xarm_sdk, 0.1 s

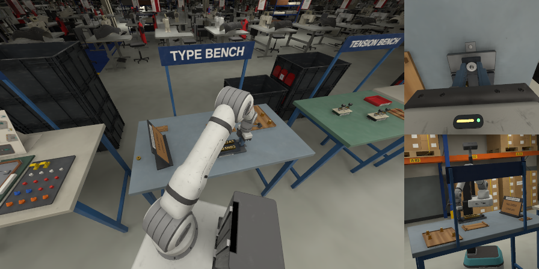R -176 -581 45, 0 0 -100, -45 89 0, 21. Base. Head -77 46. Camera -58 72 747, 16 -68 -72, -97 -23 0
arm.set_servo_cartesian([-176.4, -580.8, 44.6, -179.9, 0.1, -153.2])
arm.set_gripper_position(161)
base.move(0.0, 0.0, 0.0)
head.move(-76.6, 45.9)

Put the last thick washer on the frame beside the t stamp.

arm.set_servo_cartesian([-176.6, -580.8, 43.4, -179.9, 0.1, -153.2])
arm.set_gripper_position(261)
base.move(-0.1, 0.0, 0.0)
